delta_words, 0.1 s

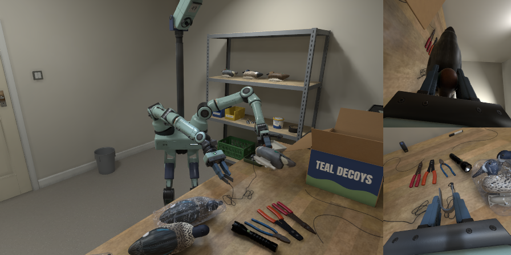R 150 554 989, 42 52 -74, -87 0 -50, 30. L 407 505 1178, -10 16 -98, -21 -97 -14, 38. Camera 1430, 0 31 95, 100 1 0

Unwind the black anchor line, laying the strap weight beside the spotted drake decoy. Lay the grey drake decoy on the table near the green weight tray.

R left 17 down 61 near 3 tipaway 1 ccw 2 tipleft 1 close 10 L left 1 down 58 away 3 tipaway 1 tipright 5 close 38
